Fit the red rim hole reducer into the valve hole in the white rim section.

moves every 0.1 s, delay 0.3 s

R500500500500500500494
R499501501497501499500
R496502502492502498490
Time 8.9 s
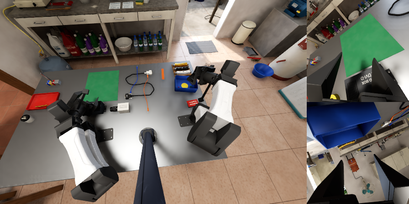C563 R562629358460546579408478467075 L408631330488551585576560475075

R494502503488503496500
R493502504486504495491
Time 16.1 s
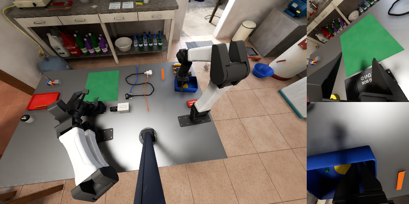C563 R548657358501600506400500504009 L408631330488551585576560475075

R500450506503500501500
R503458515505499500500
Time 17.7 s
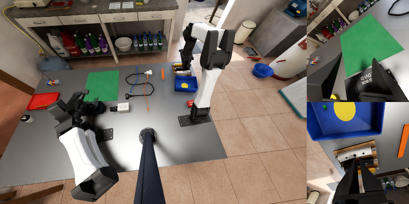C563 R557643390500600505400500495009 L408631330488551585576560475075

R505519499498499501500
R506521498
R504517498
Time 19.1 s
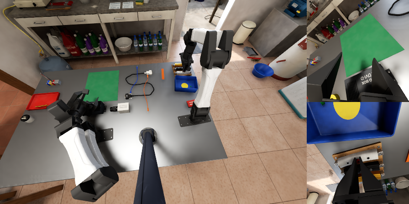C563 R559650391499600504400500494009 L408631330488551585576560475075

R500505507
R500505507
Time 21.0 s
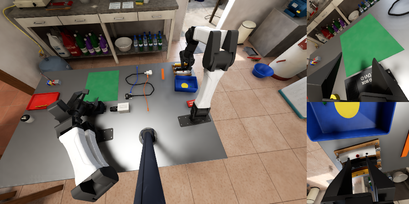C563 R559643390499599514400500495038 L408631330488551585576560475075

R502487490506501500503
R500492495504500500500
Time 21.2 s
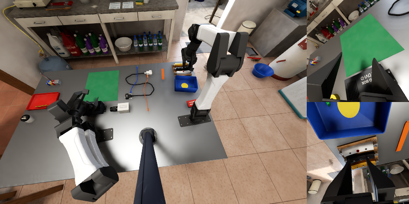C563 R559637388499597524400500494038 L408631330488551585576560475075

hold
hold
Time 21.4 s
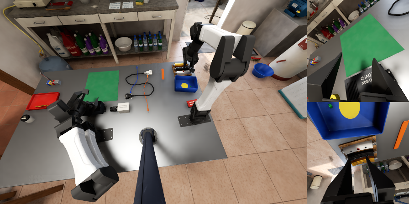C563 R560634386499596529400500495038 L408631330488551585576560475075

hold
hold
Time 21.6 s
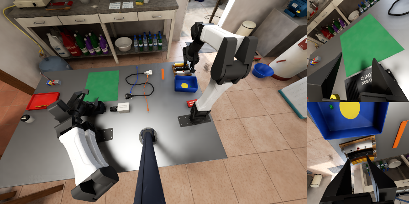C563 R560633385499595531400500495041 L408631330488551585576560475075

hold
hold
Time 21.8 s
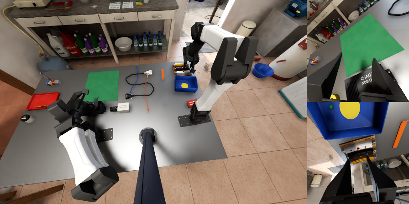C563 R560633385499595531400500495041 L408631330488551585576560475075

hold
hold
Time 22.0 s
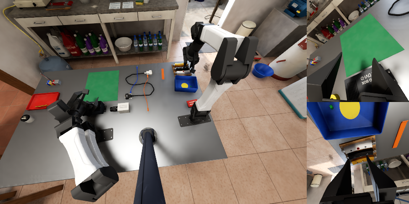C563 R560633385499595531400500495041 L408631330488551585576560475075

hold
hold
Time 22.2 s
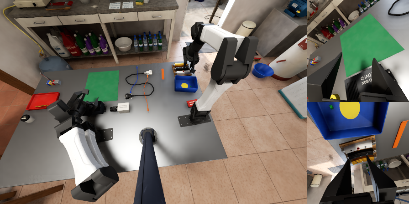C563 R560633385499595531400500495041 L408631330488551585576560475075

hold
hold
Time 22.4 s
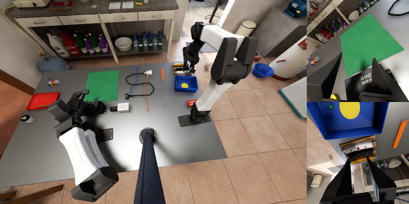C563 R560633385499595531400500495041 L408631330488551585576560475075

done
